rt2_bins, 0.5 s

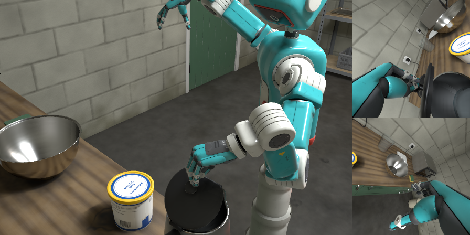R 337 -22 1330, 1 0 -100, 100 -4 1, 63, tips 10 -8 81, 14 69 82, 3 70 83, -8 70 80, -19 69 68. L 298 423 1179, 32 1 -95, -95 0 -32, 0, tips 9 -29 81, 15 -32 83, 3 -29 80, -8 -32 80, -18 -34 72. Camera 330 919 1585, 0 -87 -49, -100 0 -1

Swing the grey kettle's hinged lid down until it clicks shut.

0 129 129 128 128 128 128 0 128 128 128 128 128 128 128 128 128 128 128 128 128 128 128 119 119 98 127 121 134 255 128 128 128 128 128 128 128 128 128 128 128 128 128 128 128
